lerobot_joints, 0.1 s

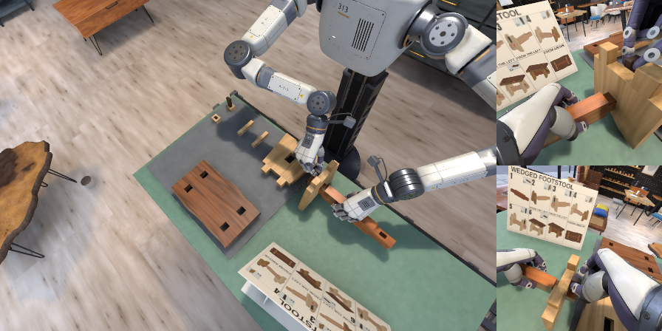R joints 71 6 -90 103 31 -78 108, 472 173 175, -1 39 -92, 100 2 0, 1, tips 17 34 123, 17 55 125, 6 45 63, -10 43 56, -22 41 51. L joints 40 78 -71 112 65 -22 43, 469 283 81, -4 -44 -90, -100 9 0, 24, tips 14 -26 124, 19 -65 125, 4 -65 125, -12 -63 121, -28 -62 110. Torso joints 801. Base. Camera 838 333 946, -26 -39 -88, -71 70 -10
{"right_j1.pos": 71.3, "right_j2.pos": 5.7, "right_j3.pos": -90.2, "right_j4.pos": 103.5, "right_j5.pos": 31.3, "right_j6.pos": -77.9, "right_j7.pos": 107.9, "right_grip.pos": 1, "right_thumb_x.pos": 16.6, "right_thumb_y.pos": 34.1, "right_thumb_z.pos": 123.3, "right_index_x.pos": 16.7, "right_index_y.pos": 54.6, "right_index_z.pos": 125.5, "right_middle_x.pos": 6.4, "right_middle_y.pos": 44.6, "right_middle_z.pos": 63.2, "right_ring_x.pos": -10.1, "right_ring_y.pos": 43.1, "right_ring_z.pos": 55.9, "right_little_x.pos": -21.9, "right_little_y.pos": 41.3, "right_little_z.pos": 50.8, "left_j1.pos": 39.5, "left_j2.pos": 77.8, "left_j3.pos": -71.0, "left_j4.pos": 112.3, "left_j5.pos": 64.8, "left_j6.pos": -21.6, "left_j7.pos": 43.5, "left_grip.pos": 25, "left_thumb_x.pos": 14.0, "left_thumb_y.pos": -26.3, "left_thumb_z.pos": 124.0, "left_index_x.pos": 18.7, "left_index_y.pos": -65.2, "left_index_z.pos": 125.5, "left_middle_x.pos": 3.5, "left_middle_y.pos": -64.7, "left_middle_z.pos": 124.8, "left_ring_x.pos": -12.3, "left_ring_y.pos": -63.5, "left_ring_z.pos": 121.3, "left_little_x.pos": -28.5, "left_little_y.pos": -61.9, "left_little_z.pos": 109.6, "t1.pos": 801.2, "forward.pos": 0.0, "left.pos": 0.0, "turn_left.pos": 0.0}

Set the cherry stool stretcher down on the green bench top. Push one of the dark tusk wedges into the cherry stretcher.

{"right_j1.pos": 71.4, "right_j2.pos": 5.7, "right_j3.pos": -90.2, "right_j4.pos": 103.6, "right_j5.pos": 31.3, "right_j6.pos": -77.9, "right_j7.pos": 107.9, "right_grip.pos": 0, "right_thumb_x.pos": 19.9, "right_thumb_y.pos": 58.8, "right_thumb_z.pos": 112.5, "right_index_x.pos": 21.3, "right_index_y.pos": 28.2, "right_index_z.pos": 112.2, "right_middle_x.pos": 6.4, "right_middle_y.pos": 44.6, "right_middle_z.pos": 63.0, "right_ring_x.pos": -10.4, "right_ring_y.pos": 42.5, "right_ring_z.pos": 56.1, "right_little_x.pos": -21.5, "right_little_y.pos": 41.3, "right_little_z.pos": 50.7, "left_j1.pos": 39.2, "left_j2.pos": 77.1, "left_j3.pos": -70.3, "left_j4.pos": 113.2, "left_j5.pos": 62.0, "left_j6.pos": -22.7, "left_j7.pos": 46.5, "left_grip.pos": 9, "left_thumb_x.pos": 17.7, "left_thumb_y.pos": -67.2, "left_thumb_z.pos": 105.1, "left_index_x.pos": 19.6, "left_index_y.pos": -42.8, "left_index_z.pos": 116.7, "left_middle_x.pos": 4.6, "left_middle_y.pos": -55.4, "left_middle_z.pos": 120.8, "left_ring_x.pos": -11.8, "left_ring_y.pos": -58.8, "left_ring_z.pos": 119.9, "left_little_x.pos": -29.4, "left_little_y.pos": -59.9, "left_little_z.pos": 108.6, "t1.pos": 801.4, "forward.pos": 0.0, "left.pos": 0.1, "turn_left.pos": 0.0}
